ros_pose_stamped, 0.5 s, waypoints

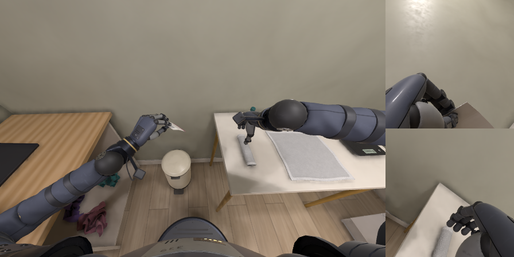R 455 -205 971, -1 0 -100, 100 0 -1, 62, tips 15 8 124, 21 86 125, 4 85 126, -13 86 121, -27 87 110. L 471 98 1004, 66 -52 -53, -42 33 -85, 0, tips 14 -42 123, 19 -52 125, 4 -53 125, -12 -46 120, -28 -50 109. Base. Head 0 49. Camera 132 0 1373, 66 0 -75, 0 -100 0
right_pose: {position: {x: 0.4552, y: -0.2046, z: 0.9714}, orientation: {x: -0.706, y: -0.708, z: 0.002, w: 0.002}}
right_gripper: {position: 0.0621}
right_thumb: {thumb_x: 0.0147, thumb_y: 0.0084, thumb_z: 0.1245}
right_index: {index_x: 0.0209, index_y: 0.0856, index_z: 0.1254}
right_middle: {middle_x: 0.0040, middle_y: 0.0854, middle_z: 0.1258}
right_ring: {ring_x: -0.0126, ring_y: 0.0862, ring_z: 0.1212}
right_little: {little_x: -0.0273, little_y: 0.0872, little_z: 0.1098}
left_pose: {position: {x: 0.4713, y: 0.0976, z: 1.0039}, orientation: {x: -0.382, y: 0.788, z: -0.435, w: 0.211}}
left_gripper: {position: 0.0000}
left_thumb: {thumb_x: 0.0141, thumb_y: -0.0419, thumb_z: 0.1230}
left_index: {index_x: 0.0190, index_y: -0.0515, index_z: 0.1253}
left_middle: {middle_x: 0.0035, middle_y: -0.0531, middle_z: 0.1245}
left_ring: {ring_x: -0.0116, ring_y: -0.0462, ring_z: 0.1201}
left_little: {little_x: -0.0279, little_y: -0.0497, little_z: 0.1092}
base: {forward: 0.0000, left: 0.0000, turn_left: 0.000}
head: {pan: -0.001, tilt: 0.849}

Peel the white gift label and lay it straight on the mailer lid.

right_pose: {position: {x: 0.4535, y: -0.2038, z: 0.9730}, orientation: {x: -0.706, y: -0.708, z: 0.001, w: 0.000}}
right_gripper: {position: 0.0624}
right_thumb: {thumb_x: 0.0149, thumb_y: 0.0092, thumb_z: 0.1246}
right_index: {index_x: 0.0210, index_y: 0.0859, index_z: 0.1252}
right_middle: {middle_x: 0.0040, middle_y: 0.0852, middle_z: 0.1258}
right_ring: {ring_x: -0.0126, ring_y: 0.0861, ring_z: 0.1212}
right_little: {little_x: -0.0274, little_y: 0.0897, little_z: 0.1089}
left_pose: {position: {x: 0.4689, y: 0.0978, z: 1.0052}, orientation: {x: -0.381, y: 0.787, z: -0.435, w: 0.213}}
left_thumb: {thumb_x: 0.0181, thumb_y: -0.0550, thumb_z: 0.1179}
left_index: {index_x: 0.0194, index_y: -0.0387, index_z: 0.1198}
left_middle: {middle_x: 0.0041, middle_y: -0.0481, middle_z: 0.1220}
left_ring: {ring_x: -0.0121, ring_y: -0.0457, ring_z: 0.1199}
left_little: {little_x: -0.0276, little_y: -0.0503, little_z: 0.1091}
base: {forward: 0.0111, left: 0.0005, turn_left: 0.085}
